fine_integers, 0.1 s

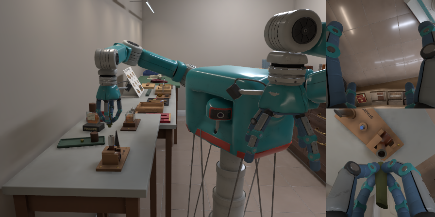R 507 -87 175, 0 -1 -100, 49 87 -1, 12, tips 0 -11 122, 11 0 122, 0 15 123, -13 0 122. L 350 492 246, 0 0 -100, 0 -100 0, 126, tips 0 73 123, 73 0 123, 0 -73 123, -73 0 123. Base. Camera 757 802 441, -45 -86 -24, -89 46 0
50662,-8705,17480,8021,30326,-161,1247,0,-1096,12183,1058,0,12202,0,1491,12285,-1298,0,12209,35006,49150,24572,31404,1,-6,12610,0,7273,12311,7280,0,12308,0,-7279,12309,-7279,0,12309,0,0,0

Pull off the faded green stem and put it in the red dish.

50655,-8660,18039,8029,30327,-161,46,0,2399,8790,-3244,0,6701,0,-3158,6447,3081,0,6662,34981,49150,24580,31404,0,-4,12610,0,7273,12311,7281,0,12308,0,-7279,12309,-7279,0,12309,-1,0,-1
